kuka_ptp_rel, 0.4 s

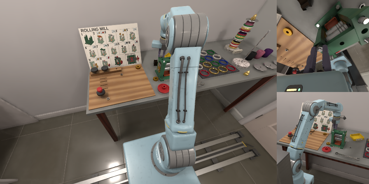R joints 9 29 -11 80 -19 85 163, 589 -149 162, 0 0 -100, -46 -89 0, 16. Torso joints 374. Base. Camera 14 165 556, 61 -16 -78, -25 -97 0

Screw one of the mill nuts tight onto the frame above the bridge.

PTP_REL {A1 0.14, A2 0.09, A3 0.05, A4 -0.12, A5 -0.04, A6 0.04, A7 -0.23}
GRIP(31.0)
